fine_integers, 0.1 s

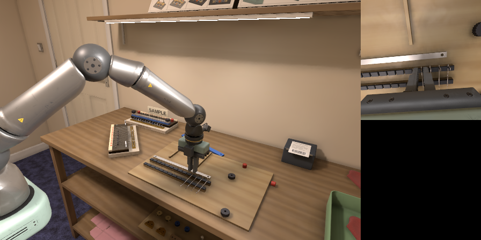R 540 -354 848, -1 0 -100, 1 -100 0, 11. Base. Camera -67 -711 1343, 76 52 -38, 57 -82 0
53983,-35434,84838,-31366,-145,128,1057,0,0,0

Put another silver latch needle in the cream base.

53975,-35426,83738,-31426,-176,13,1057,3,25,0
